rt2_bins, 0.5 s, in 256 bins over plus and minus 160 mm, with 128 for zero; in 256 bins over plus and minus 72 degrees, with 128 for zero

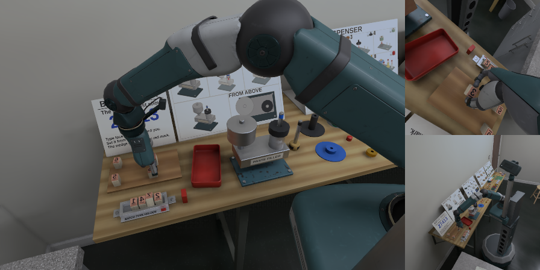R 328 559 75, 59 11 -80, -78 -16 -60, 0, tips 16 42 123, 23 73 100, 5 40 64. Camera -148 335 576, 75 10 -66, 6 -100 -7

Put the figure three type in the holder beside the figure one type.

0 97 138 127 127 127 49 255 128 128 128 128 128 128 128 128 128
